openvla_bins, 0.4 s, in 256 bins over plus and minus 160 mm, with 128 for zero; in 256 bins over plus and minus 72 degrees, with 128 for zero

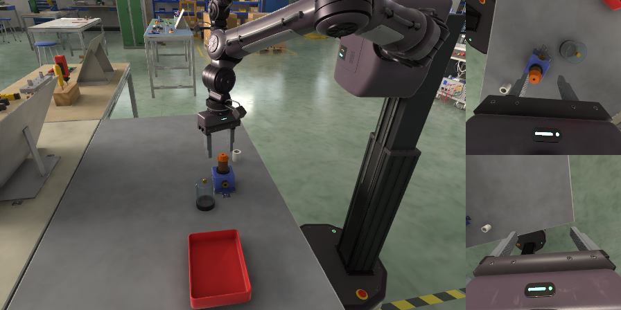R -57 -368 1166, -2 86 51, -2 -51 86, 110. L -39 -14 815, -2 86 51, -84 26 -48, 60. Camera 1400, 2 -86 -51

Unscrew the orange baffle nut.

128 128 128 128 128 128 255 135 133 150 127 184 162 139
